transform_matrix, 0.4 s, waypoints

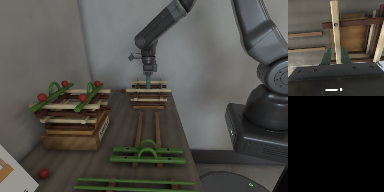R 559 -98 137, 0 0 -100, 29 -96 0, 27. Base. Camera 331 597 397, 31 -86 -40, -94 -34 -1
matrix: 0.957 0.290 0.003 0.559 0.290 -0.957 0.000 -0.098 0.003 0.001 -1.000 0.137; gripper: 0.027
base: 0.000 0.000 0.000

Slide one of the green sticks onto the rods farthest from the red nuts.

matrix: 0.957 0.290 0.003 0.533 0.290 -0.957 0.000 -0.019 0.003 0.001 -1.000 0.164
